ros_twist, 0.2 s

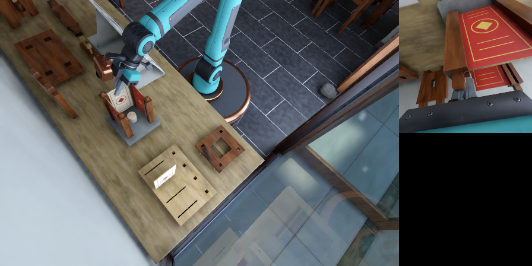R 608 271 183, 54 22 -81, -38 92 0, 3. Camera 561 812 919, -25 -35 -90, -93 34 12

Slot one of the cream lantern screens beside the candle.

twist: {linear: {x: 0.000, y: 0.000, z: 0.000}, angular: {x: 0.00, y: 0.00, z: 0.00}}
gripper: {position: 0.000}
